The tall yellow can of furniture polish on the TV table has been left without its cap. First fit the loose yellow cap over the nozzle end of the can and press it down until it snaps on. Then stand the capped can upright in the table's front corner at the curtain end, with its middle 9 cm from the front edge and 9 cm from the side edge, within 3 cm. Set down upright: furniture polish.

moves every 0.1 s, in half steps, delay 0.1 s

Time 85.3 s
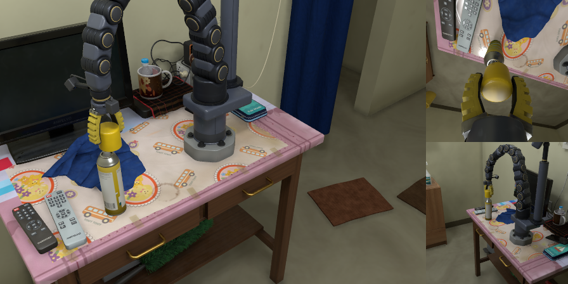C535 R433647468501600500563500578050e452563497

hold
hold
R499516502
R499532504
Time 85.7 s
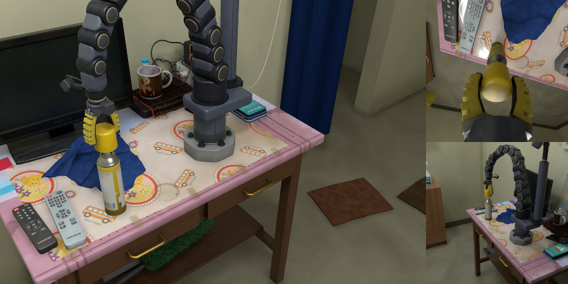C535 R433647468500600500562500578050e452564496

R499536502
R498534499
R500528500
R500520500
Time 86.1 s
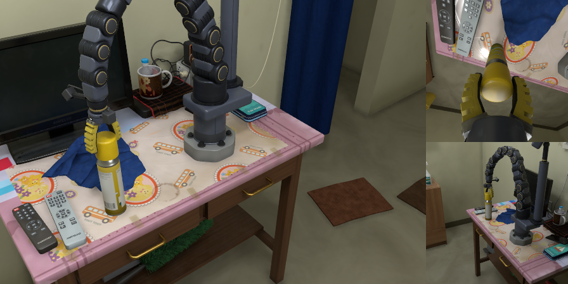C535 R432655469500600500562500578051e449568494

R500514500
R500514500
R500512500
R500516500
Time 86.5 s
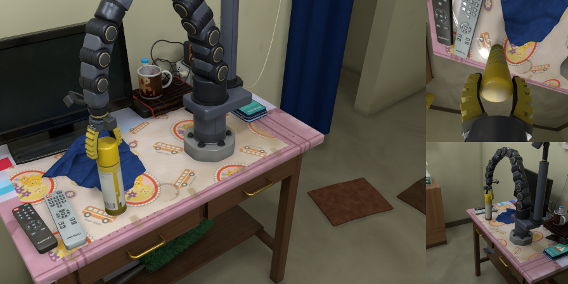C535 R432657468500600500563500578052e449569493

hold
R501514502
hold
hold
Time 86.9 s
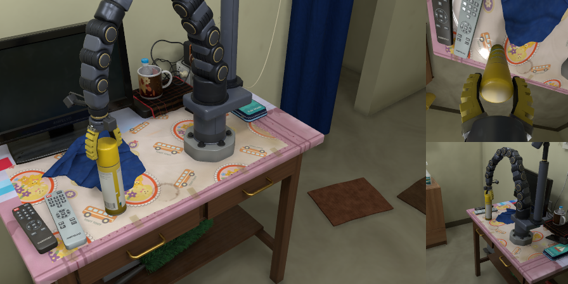C535 R432658468500600499563501578053e448570493

R501506502
R501498502
R502488501
R500478500
R498472499
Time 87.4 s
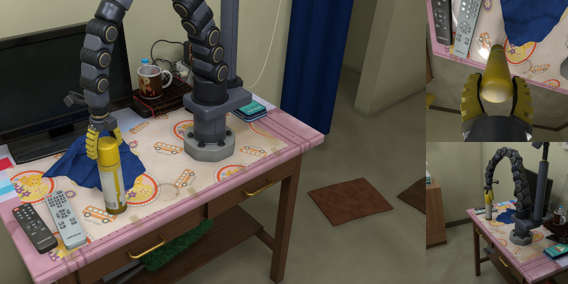C535 R432656469500600500562500578052e449568494

R498472499
R500480500
hold
hold
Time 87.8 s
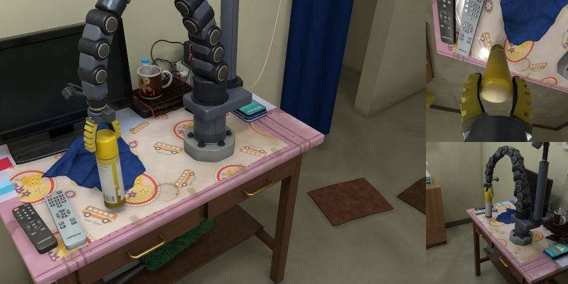C535 R432652469500600500562500578052e450566496

hold
R516492494500494500500
R537486487500486500500
R557482482500478500500
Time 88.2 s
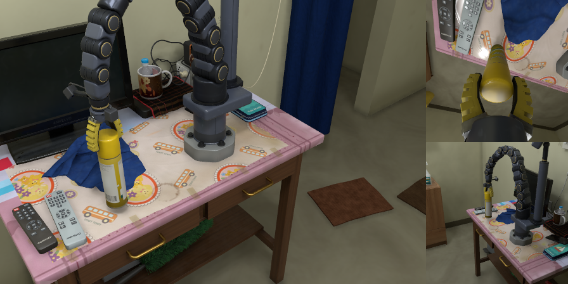C535 R436651467500600500558500581052e453565495

R572480478500472500500
R587482475500466500500
R599484477500462500500
R604488482500460500500
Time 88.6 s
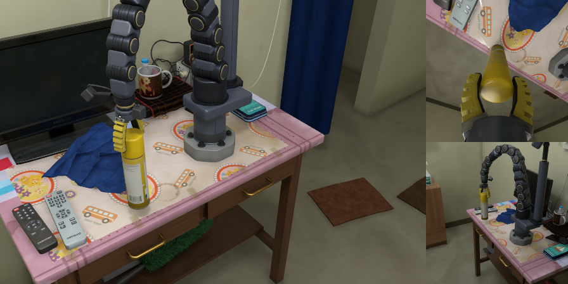C535 R455647462500600500536500593052e466561493

R604494488500460500500
R604496497500458500500e569492496
R603498502500458500500e568492499
R597498507500458500500e561494504
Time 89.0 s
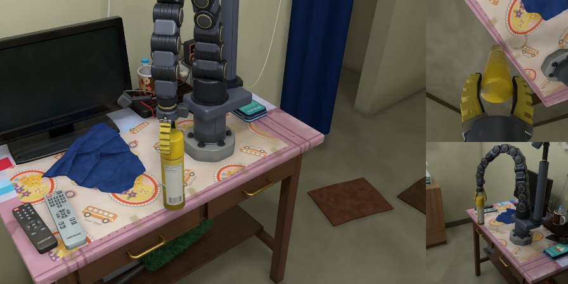C535 R478646461499600500505500600052e481559492

R596496513501458498500e556494507
R594496519501458498500e555494512
R589498522500458500500e552496514
R586498525500458500500
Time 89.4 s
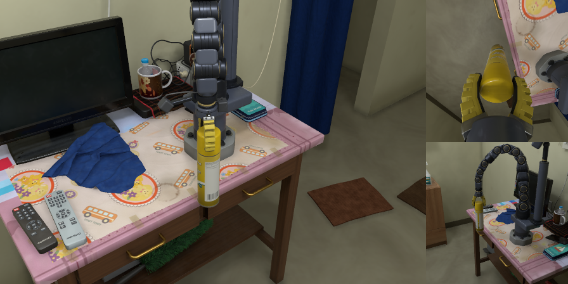C535 R499646465500600500473500596052e493558494

R585498531500458500500
R580498536500458500500
R577498539500458500500
R574498542500460500500
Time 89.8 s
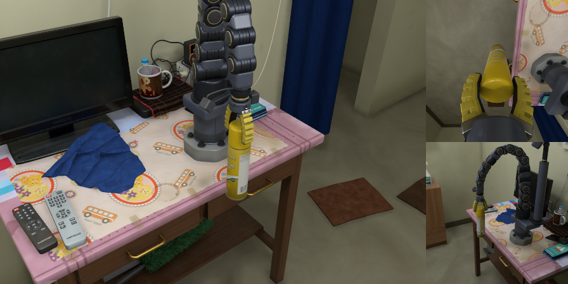C535 R517646473500600500443500582052e504557499

R571498546501460498500
R566498548501458498500
R563498552500458500500
R560498555500458500500
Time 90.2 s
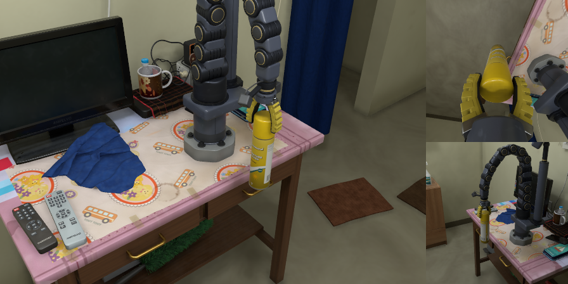C535 R531646483500600499420500560052e512557504

R557500557500458500500
R553500557500458500500
R548498560502458501500
R545498564502460501500
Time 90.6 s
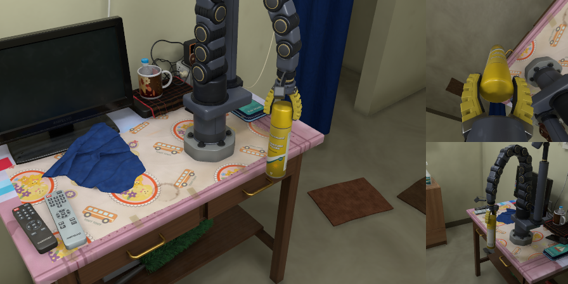C535 R543646496500600500405500531052e519557510

R545498566500458500500
R540498567500458500500
R535498569500458500500e527500538
R533498571500458500500e527500540
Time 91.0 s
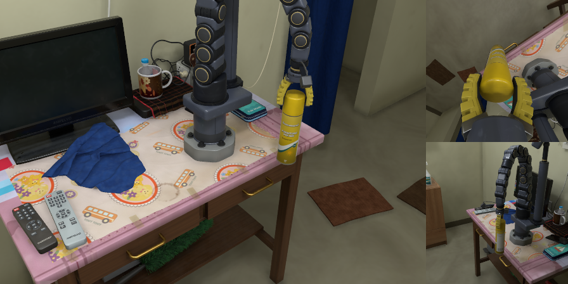C535 R552646511500600500400500499052e525557518

R531498572500460500500e523500537
R526498575500458500500e521500537
R521498576500458500500e519502538
R519500577502458499500e518502540
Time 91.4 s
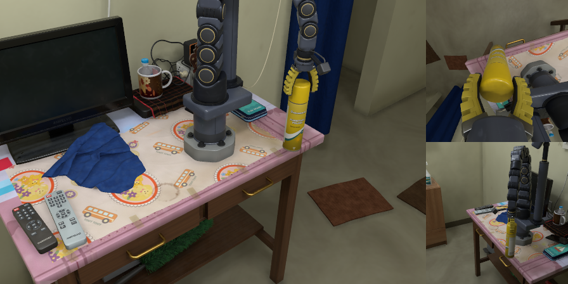C535 R558646528500600499405499467052e530557527

R514500578502458499500e518502542
R511498582500458500500e515502543
R507498583500460500500
R503502582500462500500
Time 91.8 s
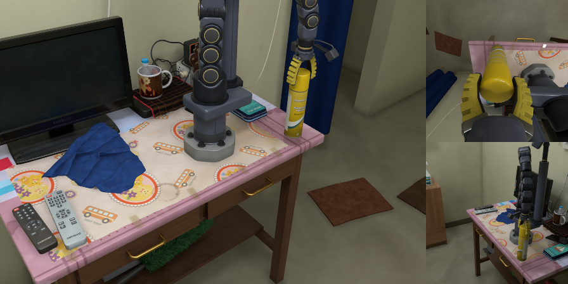C535 R561647545500600500421500439052e534557537

R500510577500468500500
R499526560500482500500
R499538535
R502538517
